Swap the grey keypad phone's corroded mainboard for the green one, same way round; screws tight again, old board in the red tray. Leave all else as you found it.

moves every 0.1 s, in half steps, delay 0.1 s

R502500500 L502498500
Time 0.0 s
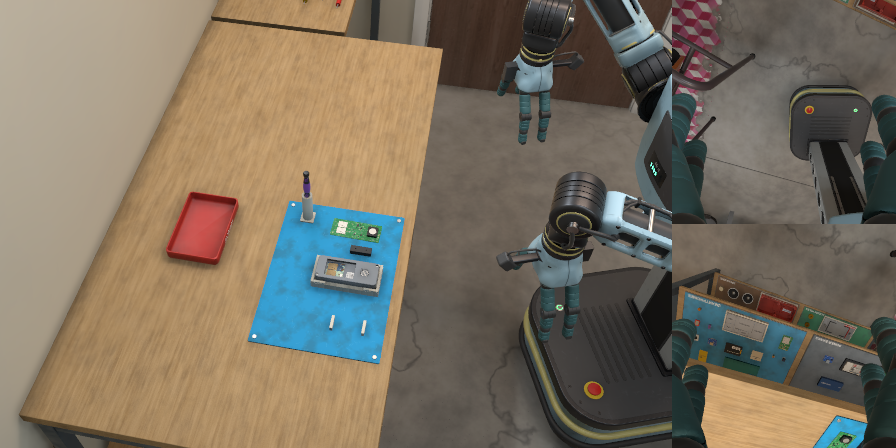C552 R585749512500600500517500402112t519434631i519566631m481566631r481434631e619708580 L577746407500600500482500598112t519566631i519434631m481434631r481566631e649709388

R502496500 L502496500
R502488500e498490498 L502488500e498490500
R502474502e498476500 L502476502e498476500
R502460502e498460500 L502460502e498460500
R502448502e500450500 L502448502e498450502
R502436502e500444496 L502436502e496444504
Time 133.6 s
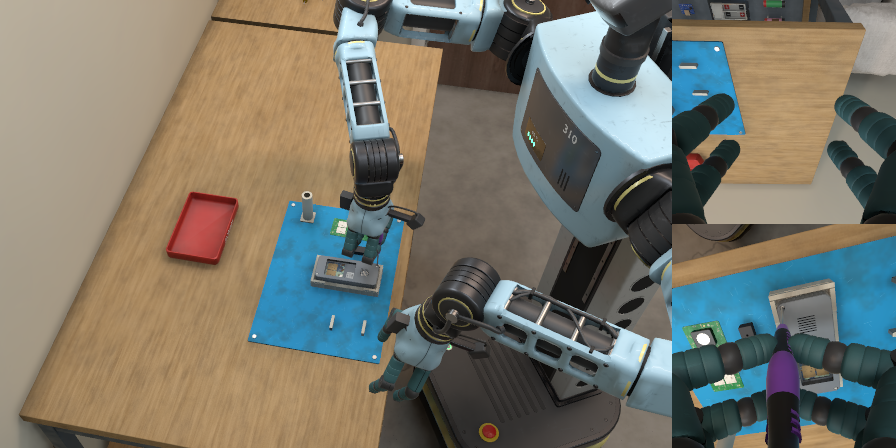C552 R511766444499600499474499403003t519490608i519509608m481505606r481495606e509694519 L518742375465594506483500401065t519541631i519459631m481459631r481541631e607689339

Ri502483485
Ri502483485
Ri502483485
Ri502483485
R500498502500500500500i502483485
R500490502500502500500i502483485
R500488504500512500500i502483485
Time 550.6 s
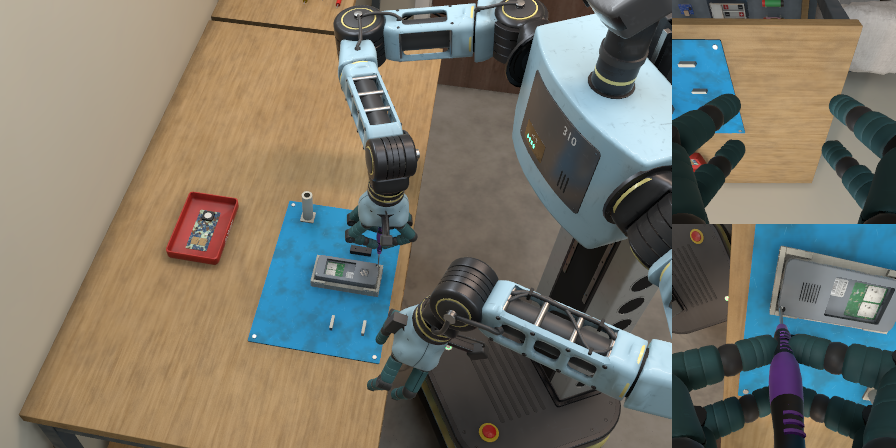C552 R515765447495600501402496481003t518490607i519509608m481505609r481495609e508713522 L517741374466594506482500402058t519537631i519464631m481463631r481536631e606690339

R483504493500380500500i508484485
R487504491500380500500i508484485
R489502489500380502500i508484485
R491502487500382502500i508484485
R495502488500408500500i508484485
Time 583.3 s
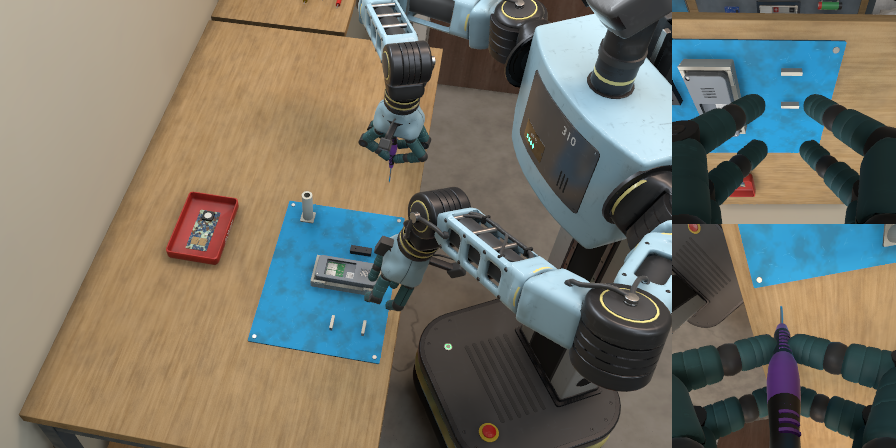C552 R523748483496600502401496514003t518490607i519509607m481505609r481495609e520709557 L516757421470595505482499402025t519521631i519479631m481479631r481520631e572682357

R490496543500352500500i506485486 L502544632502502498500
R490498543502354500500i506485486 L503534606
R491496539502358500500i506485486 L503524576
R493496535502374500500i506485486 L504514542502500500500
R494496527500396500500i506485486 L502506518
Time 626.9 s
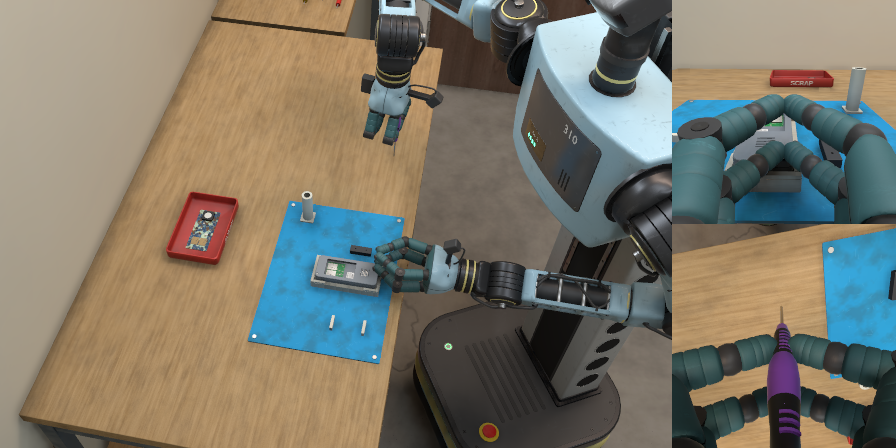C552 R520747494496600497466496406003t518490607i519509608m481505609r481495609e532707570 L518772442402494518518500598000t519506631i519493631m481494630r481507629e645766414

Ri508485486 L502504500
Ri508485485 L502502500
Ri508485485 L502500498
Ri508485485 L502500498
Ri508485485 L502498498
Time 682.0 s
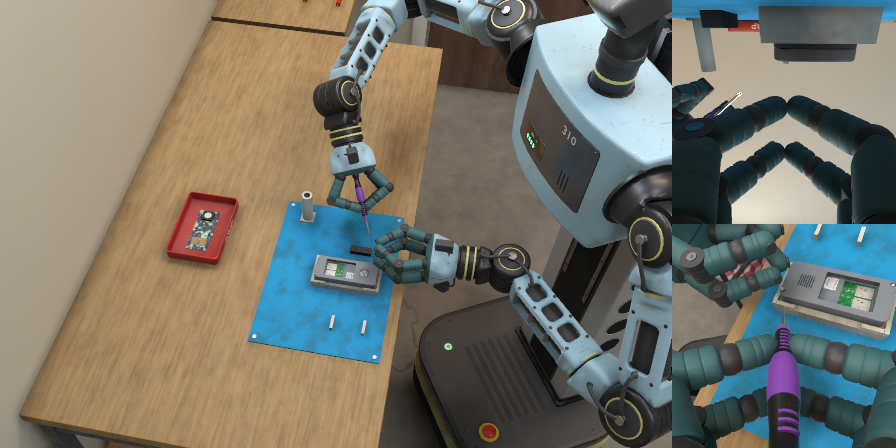C552 R510767463523566429403513481003t518490607i519509608m481505609r481495609e533719569 L517766442402503518482500402001t519510630i519493628m481492629r481509629e612762368

Ri508485487 Lt500485493i500520488m500521488r500479488
Ri508485487 Lt500477486i500531477m500531477r500468477
Ri508485486 Lt500481488i500527480m500528479r500472479
Ri508485486 Lt500488493i500518488m500520487r500480487
Ri508485487 Lt500494497i500509495m500511494r500489494
Ri508485487 Lt500501500i500500501m500501499r500499499
Ri508485487 Lt500504502i500495502m500496501r500504501
Ri508485486
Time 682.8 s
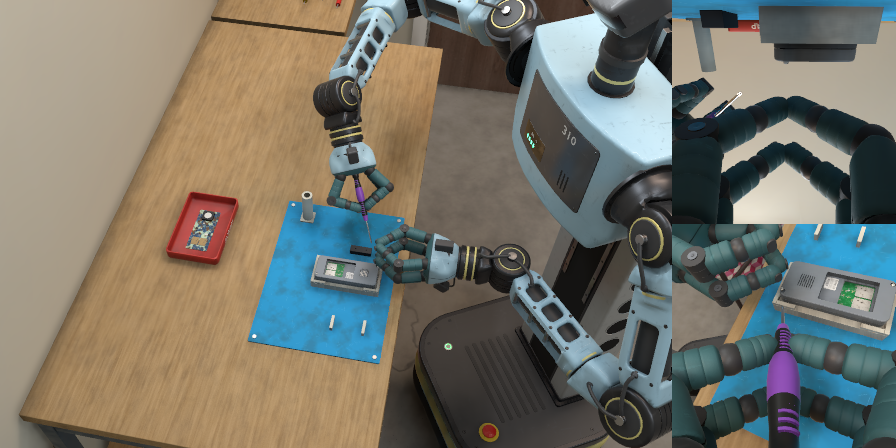C552 R510767463523566429403513481003t518490607i519509608m481505609r481495609e533719569 L517766442402503518482500402000t519508629i519495627m481494628r481507628e612762368

Ri508485486 Lm500498501r500502501
Ri508485487 Lt500493497i500509496m500511496r500490496
Ri508485487 Lt500482491i500524486m500524486r500476486
Ri508485486 Lt500477486i500531478m500531477r500469478
Ri508485486 Lt500484491i500523485m500524484r500476484
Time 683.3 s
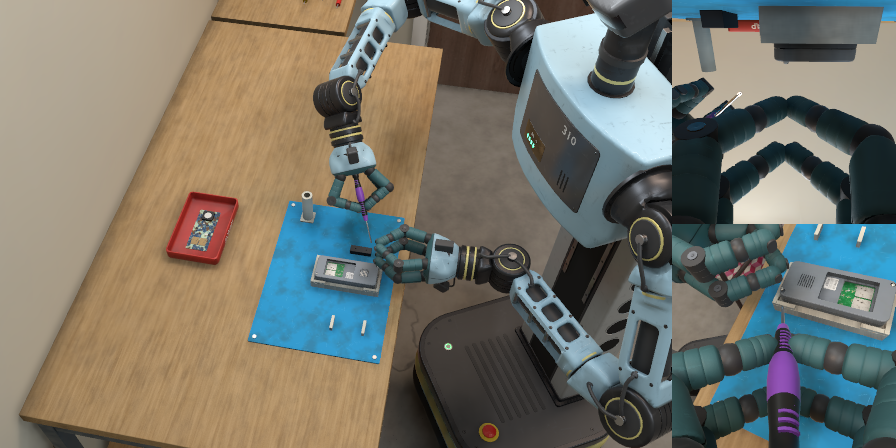C552 R510767463523566429403513481003t518490607i519509608m481505609r481495609e533719569 L517766442402503518482500402000t519507628i519497627m481496628r481506627e612762368

Ri508485487 Lt500490495i500514492m500515491r500485491
Ri508485487 Lt500497499i500505498m500506497r500494497
Ri508485487 Lt500503502i500496502m500496502r500503502
Ri508485486 Lt500503501i500496501m500496501r500503501
Ri508485486
Ri508485487 Lt500497499i500504498m500505498r500496498
Ri508485487 Lt500487494i500519490m500520489r500481490
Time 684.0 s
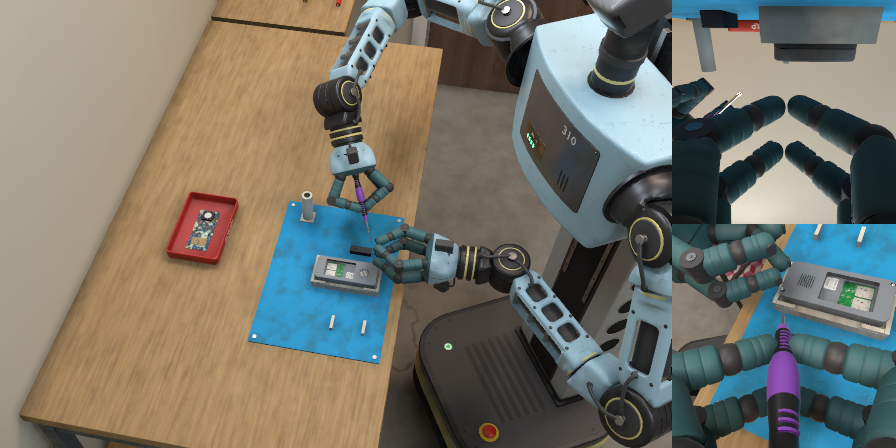C552 R510767463523566429403513481003t518490607i519509608m481505609r481495609e533719569 L517766442402503518482500402000t519509630i519493628m481493629r481508628e612762368

Ri508485487 Lt500478487i500530479m500531478r500469479
Ri508485486 Lt500482489i500525483m500526482r500474482
Ri508485486 Lt500489494i500516490m500518489r500482490
Ri508485487 Lt500495498i500507496m500509495r500492496
Ri508485487 Lt500502501i500497501m500499501r500501501
Ri508485487 Lt500503501i500495502m500497501r500503501
Ri508485486
Ri508485486 Lt500501500i500499500m500501499r500500499
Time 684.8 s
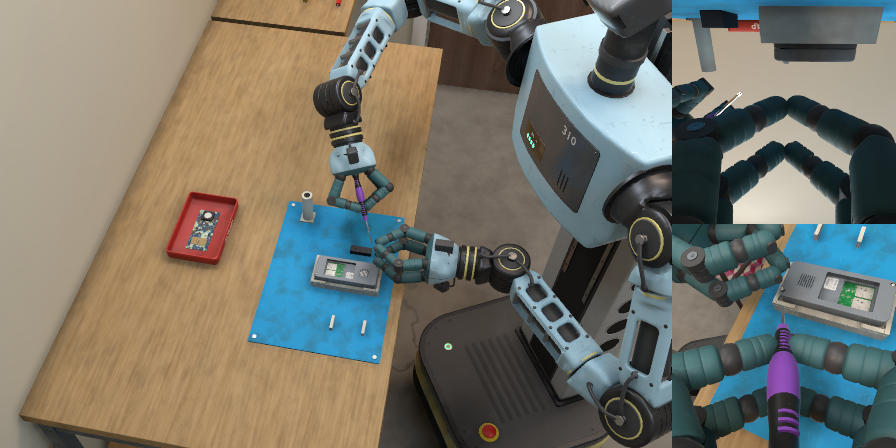C552 R510767463523566429403513481003t518490607i519509608m481505609r481495609e533719569 L517766442402503518482500402000t519509630i519493628m481493629r481508629e612762368

Ri508485487 Lt500489495i500516491m500516491r500484491
Ri508485487 Lt500480489i500528481m500528481r500472481
Ri508485487 Lt500480488i500528480m500529479r500471479
Ri508485486 Lt500487493i500519488m500520487r500480487
Ri508485486 Lt500493497i500510495m500512494r500488494
Ri508485487 Lt500500501i500501500m500502499r500498499
Ri508485487 Lt500504502i500495502m500497502r500503502
Ri508485487 Lm500497501r500503501
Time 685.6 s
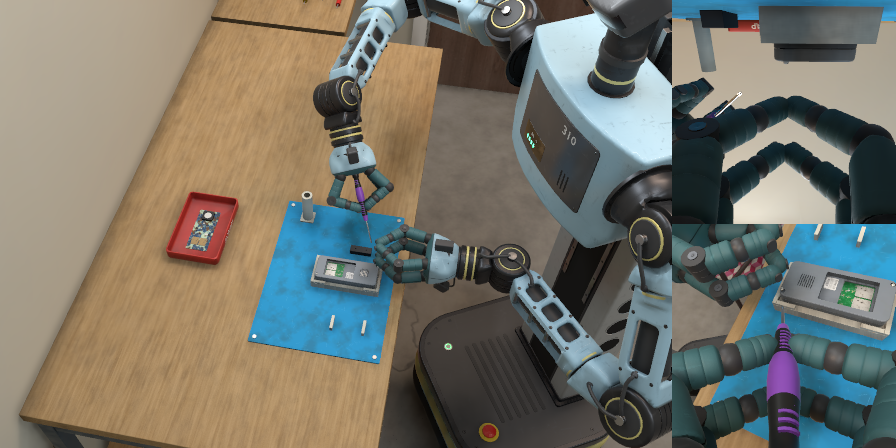C552 R510767463523566429403513481003t518490607i519509608m481505609r481495609e533719569 L517766442402503518482500402000t519508629i519496627m481494628r481507628e612762368

Ri508485486 Lt500501500i500498500m500499500r500501500
Ri508485486 Lt500489494i500515492m500515491r500485491
Ri508485487 Lt500479488i500528481m500528480r500472481
Ri508485487 Lt500480487i500528479m500529478r500471479
Ri508485487 Lt500487493i500519488m500520487r500480488
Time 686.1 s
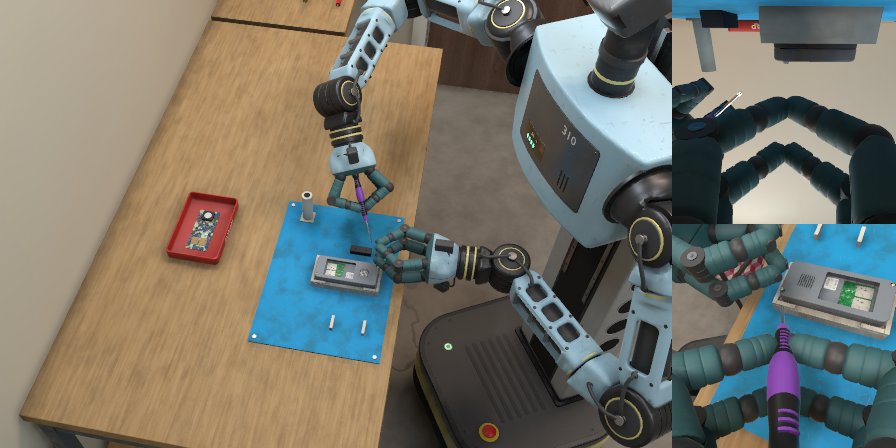C552 R510767463523566429403513481003t518490607i519509608m481505609r481495609e533719569 L517766442402503518482500402000t519508628i519497627m481495627r481506627e612762368

Ri508485486 Lt500494497i500510495m500511494r500489494
Ri508485486 Lt500500501i500501500m500502500r500498500
Ri508485487 Lt500504502i500495502m500496502r500504502
Ri508485487 Li500495502
Ri508485486 Lt500501500i500498501m500499500r500501500
Ri508485486 Lt500489494i500514492m500516491r500485491
Ri508485487 Lt500479488i500528481m500528480r500472481
Ri508485487 Lt500479488i500528479m500529478r500471479
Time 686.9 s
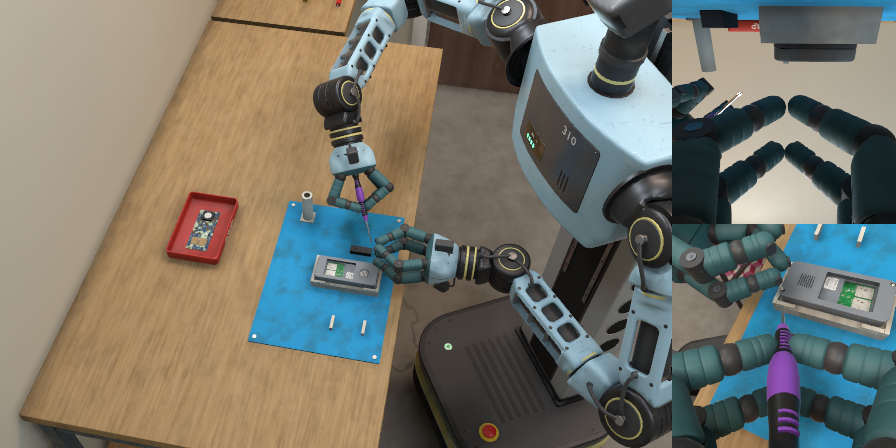C552 R510767463523566429403513481003t518490607i519509608m481505609r481495609e533719569 L517766442402503518482500402000t519507628i519496627m481495627r481506627e612762368

Ri509485487 Lt500486493i500520487m500521486r500479487
Ri509485486 Lt500493497i500511493m500513493r500487493
Ri509485486 Lt500499500i500502499m500503499r500497499
Ri509485487 Lt500504502i500495502m500496502r500504502
R502498504i509485487 L502498500500500496500t500504502i500495502r500504502
R505496512i509485487 L500494500499500488500t500503501
R506496522i509485486 L498490500496500478500t500493497i500509496m500510495r500490495
R509494529i509485486 L498488500495500470500t500483491i500524486m500524485r500476485
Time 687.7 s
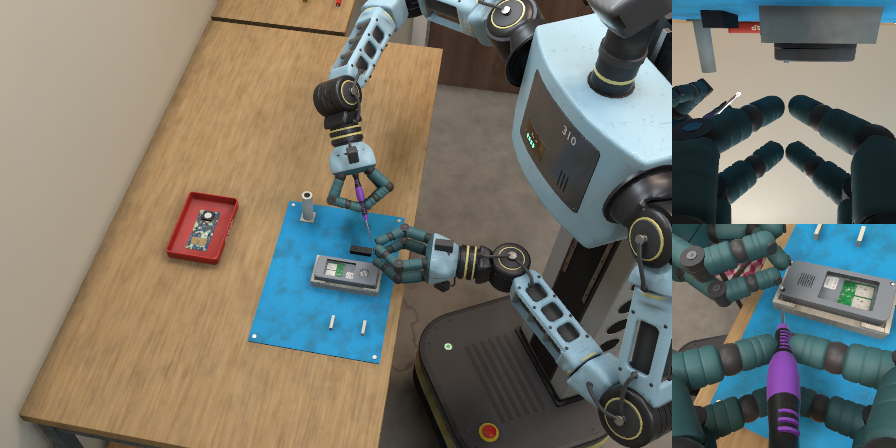C552 R510767464523566429403513481003t518490607i519509608m481505609r481495609e534718570 L517766442402506518482500402003t519511630i519492628m481492629r481509629e611762367

R509496535i509485487 L496486500493500464500t500477486i500531477m500530477r500469477
R509494537i509485487 L496484500492500461500t500484491i500523485m500523484r500476484
R510494541i509485486 L496484502492500459500t500491496i500514492m500514492r500485492
R510494543i509485486 L496484502492502455500t500497499i500505498m500505497r500494497
R510494545i509485487 L494486503492502453500t500504502i500495502m500496502r500504502
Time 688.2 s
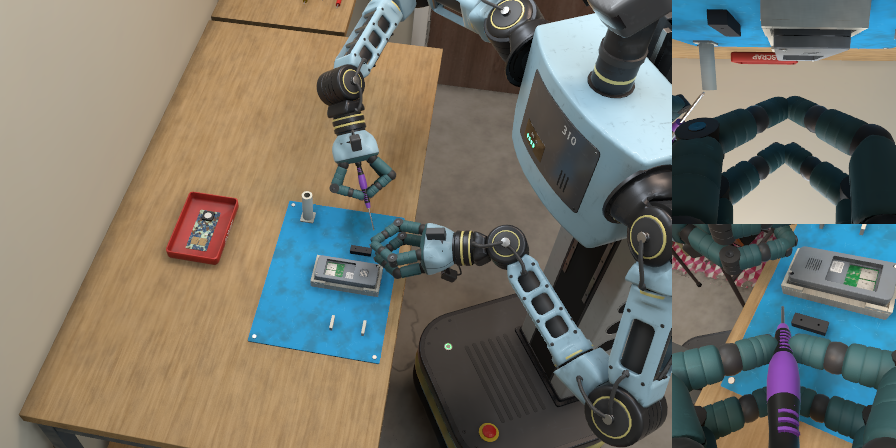C552 R512766471523566429403512481003t518490607i519509608m481505609r481495609e540714575 L516764442407532516483500401000t519507628i519497627m481495627r481506627e603762368

R512494547i509485487 L494486503490502451500m500496502
R512494547i509485486 L494484503490502451500
R512492549i509485486 L494484503489500449500t500493497i500509496m500510495r500490495
R510492543i509485487 L494484503489500447500t500483491i500524486m500524485r500476485
R509494529i509485487 L494486503489500447500t500478486i500531478m500531477r500469477
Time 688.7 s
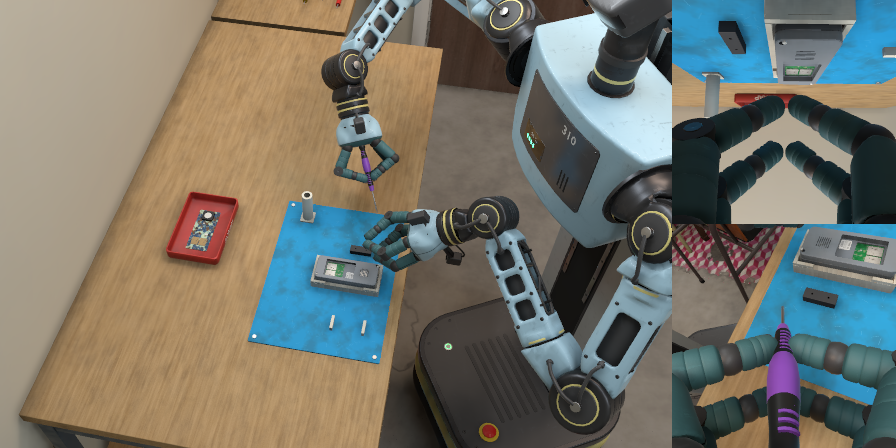C552 R513765481523566429403512481003t518490607i519509608m481505609r481495609e547709580 L514762443423562514482500402000t519508629i519495627m481495628r481506628e587760375

Ri509485486 L494488503491500447500t500484491i500523485m500523484r500477485
Ri509485486 L494492501491500449500t500490495i500514491m500515491r500485491
Ri509485487 L494496501491500449500t500497499i500505497m500506497r500494497e430470546
Ri509485487 L494498501490500451500t500503502i500496502m500496502r500504502e431460534
Ri509485486 L496500500490500451500t500503502i500496502e434452524
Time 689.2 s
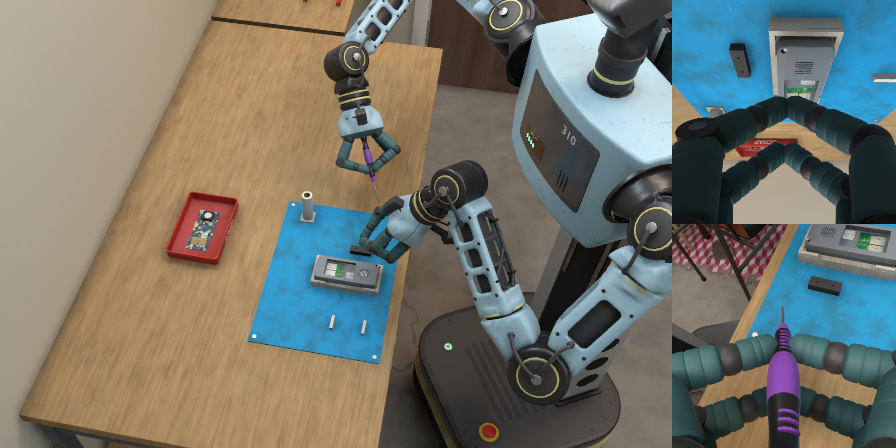C552 R514765484523566429403513481003t518490607i519509608m481505609r481495609e548708580 L513761443450586509482500402000t519508629i519496627m481495628r481506627e573756384

Ri509485486 L496502500492500453500e439450519
Ri509485487 L496502500492500457500t500493496i500509495m500510495r500490495e447450515
Ri509485487 L496502500492500459500t500483490i500523485m500524485r500476485e451446508
Ri509485487 L498502500493500463500t500478486i500530477m500530477r500469477e454442502
Ri509485486 L498502498493500464500t500485491i500523484m500523483r500477484e460444500
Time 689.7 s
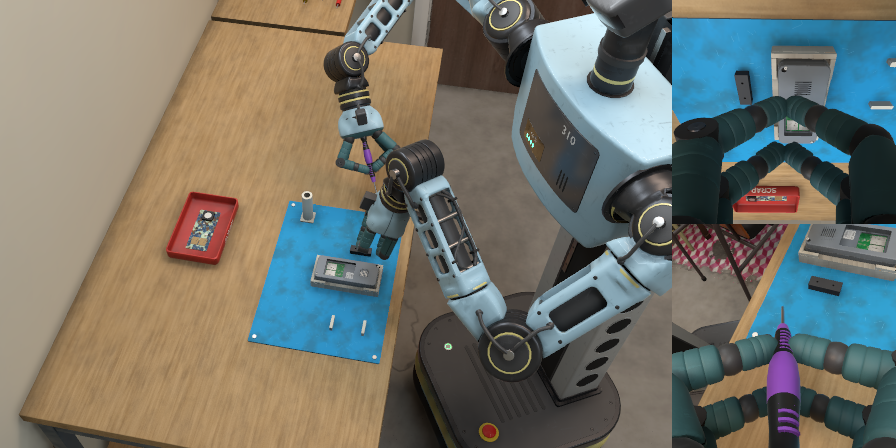C552 R514765484523566429403513481003t518490607i519509608m481505609r481495609e548708580 L513762443480598503482500402000t519506628i519496627m481495627r481506627e561745387

Ri509485486 L500502498496500472500t500491496i500514492m500515491r500485492e468454501
Ri509485487 L500500498498500482500t500498499i500505498m500506497r500495497
Ri509485487 Lt500504502i500495502m500496502r500504502
Ri509485486
Ri509485486 Lt500503501
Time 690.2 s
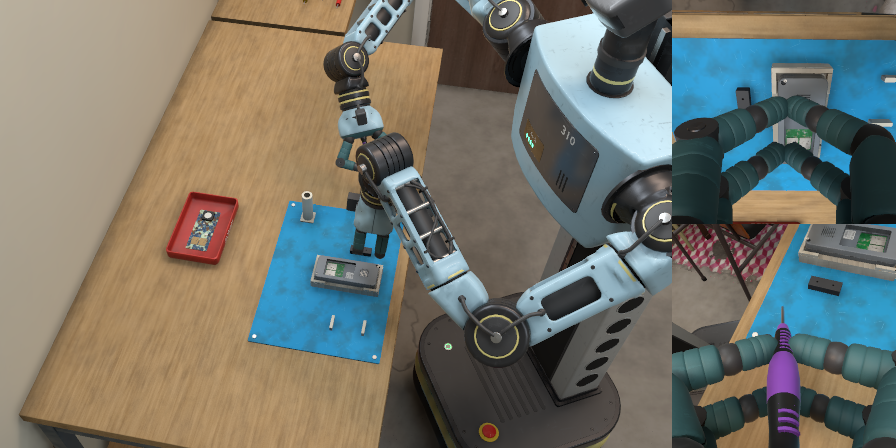C552 R514765484523566429403513481003t518490607i519509608m481505609r481495609e548708580 L513763443495600501482500402000t519509629i519494628m481493628r481508628e557739387

Ri509485486 Lt500493497i500509496m500510495r500490495
Ri509485487 Lt500483491i500524486m500524485r500476485
Ri509485487 Lt500478487i500531478m500530477r500470478
Ri509485486 Lt500487492i500520486m500521486r500479486
Ri509485486 Lt500489495i500516490m500518489r500483490
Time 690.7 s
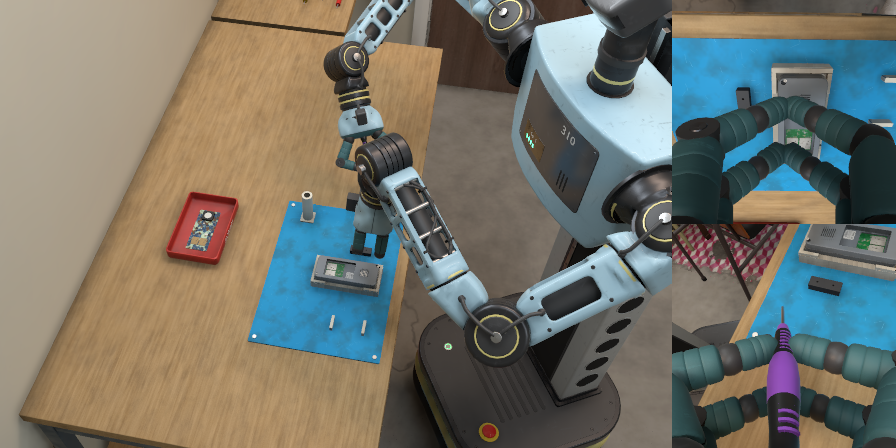C552 R514765484523566429403513481003t518490607i519509608m481505609r481495609e548708580 L513763443495600501482500402000t519507628i519497627m481496627r481506627e557739387

Ri509485486 Lt500506503i500496502m500497502r500503502
Ri509485487 Lt500538508i500466509m500466509r500533509
Ri509485487 Lt500552506i500445508m500445508r500554508
Ri509485486 Lt500548500i500446503m500446502r500553502
Rm500483483 Lt500529495i500462496m500461494r500539494
Rm500484483r500517483 Lt500514495i500479494
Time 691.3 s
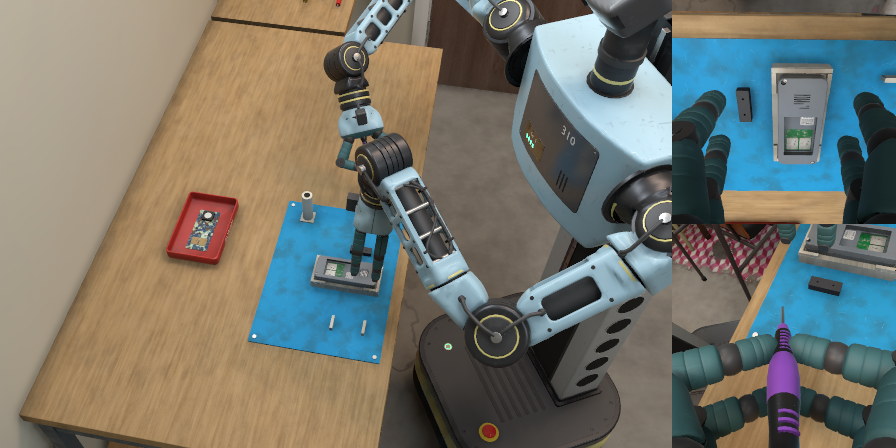C552 R514765484523566429403513481003t518490607i519509608m481505609r481495609e548708580 L513763443495600501482500402106t519563634i519442635m481440635r481561635e558739387

Rr500516483 Lt500505497i500490496m500489495r500511495
Rm500485483 Li500497498m500499498r500501498
L500502500t500494499i500504499m500505499r500494499
Rm500484484 L496506500500500498500t500494500m500507500r500493500e496488496
L496510498i500504500e493484495
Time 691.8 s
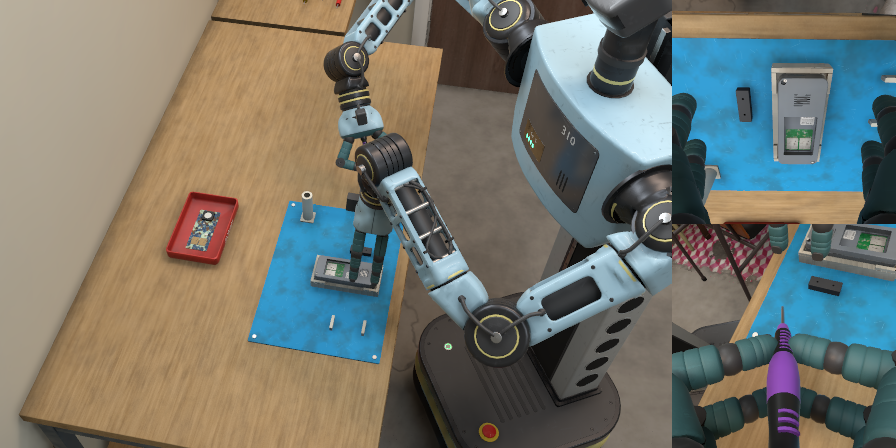C552 R514765484523566429403513481003t518490607i519509608m481505608r481496609e548708580 L512763443495600501482500402111t519563631i519436631m481436632r481564631e557739387

Rr500517483 L498512498t500496500i500504500m500503500r500497500e495484490
Rm500483484 L500512498t500496500i500504500m500503500r500496500e497488490
L502512500500500500500t500496500i500504500m500503500e497488490
L502512498t500496500i500504500m500504500r500496500e497488490
Ri509485486m500482484r500518483 L502512498t500496500i500504500r500496500e497488488
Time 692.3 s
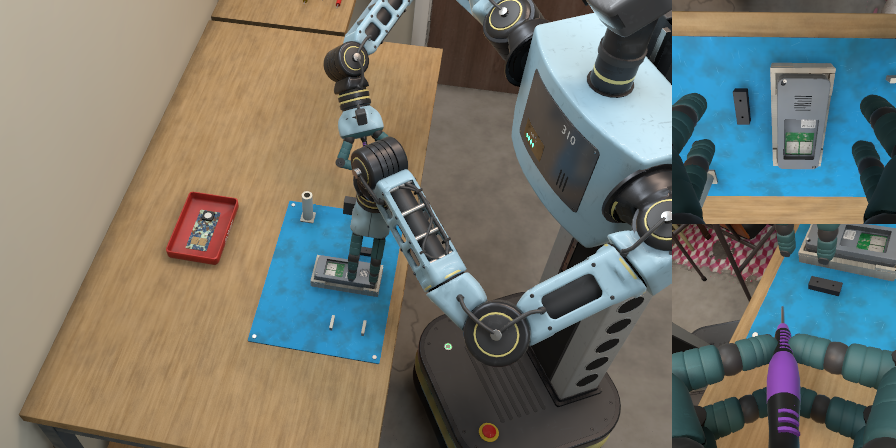C552 R514765484523566429403513481003t518490607i519509608m481505608r481496609e548708580 L512766443496600501482500402099t519557631i519442631m481441632r481559631e557736385

Ri509485486 L502510498t500496500i500504500m500503500r500496500e497488488
Ri509485487 L502508500t500496500i500504500m500503500r500496500e497486488
Ri509485486 L504508500t500496500i500504500m500503500r500496500e497486490
Ri509485486 L504508498t500496500i500504500m500503500r500496500e497486490
Ri509485486 L502508498t500496500i500504500m500503500r500496500e497486490
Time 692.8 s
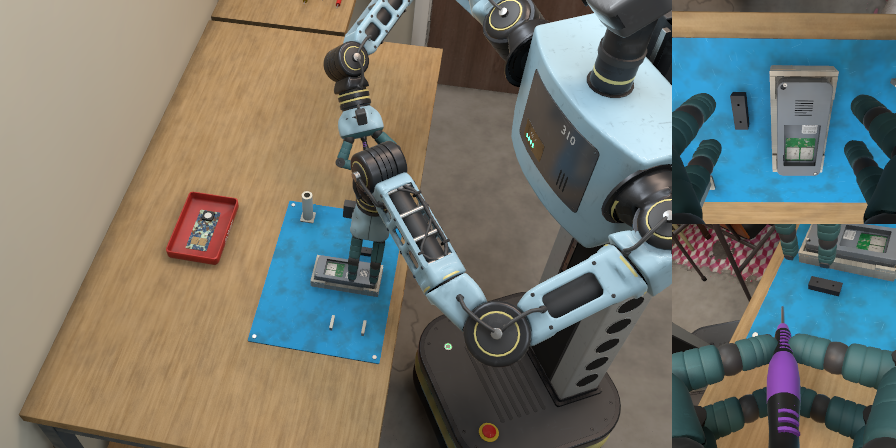C552 R514765484523566429403513481003t518490607i519509608m481505609r481496609e548708580 L512768443496600501482500402087t519551631i519448631m481446632r481553632e556734383

Ri509485486 L502508498t500496500i500504500m500503500r500496500e497488492
Ri509485486 L502508500t500496500i500504500m500503500r500496500e497486492
Ri509485486 L502508500t500496500i500504500m500503500r500496500e497486492
Ri509485486 L502508498t500496498i500504500m500503500r500496500e497488494
Ri509485486 L504506498t500496495i500504499m500503499r500496499
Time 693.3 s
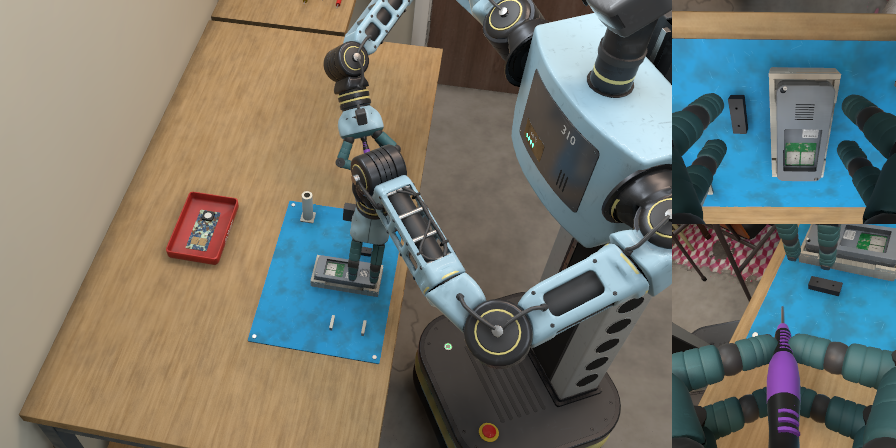C552 R514765484523566429403513481003t518490607i519509608m481505609r481496609e548708580 L512770443496600501482500402075t519545631i519453631m481450632r481547631e556731381

Ri509485486 L502506498t500494491i500504497m500503500r500496499
Ri509485486 Lt500495491i500505494m500504500r500496496
Ri509485486 L502504500t500495492i500505491m500504500r500494491
Ri509485486 L502504500t500494493i500505491m500504499r500495491
Ri509485486 L504506500t500493494i500505492m500504496r500495491
